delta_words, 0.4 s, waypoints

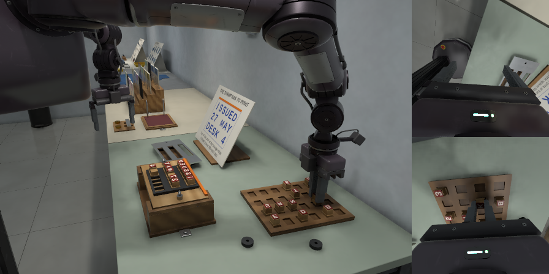R 270 407 649, 0 100 0, 26 0 -96, 17. L -309 312 958, 0 100 0, 82 0 57, 110. Base. Camera 1203, 0 36 93, 100 1 0

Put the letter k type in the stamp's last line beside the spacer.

R left 40 up 50 ccw 6 close 17 L left 1 B500500500
